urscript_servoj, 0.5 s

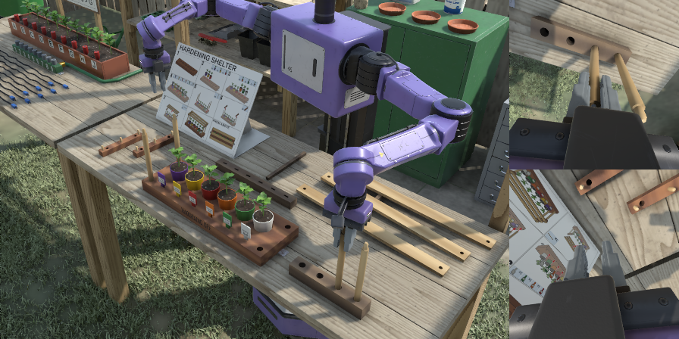R joints 116 83 65 112 -52 -109 -17, 439 -400 184, 0 0 -100, 98 -17 0, 22. L joints 94 85 89 87 -53 -113 -121, 458 552 187, 0 0 -100, -34 94 0, 15. Torso joints 814. Base. Camera 1118 1136 1008, -47 -66 -58, -81 58 -1
servoj([2.0250, 1.4549, 1.1282, 1.9516, -0.9065, -1.8973, -0.3011]) # right
rq_move(196) # right
servoj([1.6341, 1.4917, 1.5473, 1.5248, -0.9255, -1.9667, -2.1132]) # left
rq_move(214) # left
set_torso([0.814])
set_base([0.000, 0.000, 0.0000])

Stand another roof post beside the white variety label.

servoj([2.0243, 1.4545, 1.1279, 1.9496, -0.9067, -1.8961, -0.3033]) # right
servoj([1.7453, 1.3599, 1.5550, 1.6086, -0.7903, -2.1399, -1.7990]) # left
rq_move(233) # left
set_base([0.000, 0.000, 0.0005])
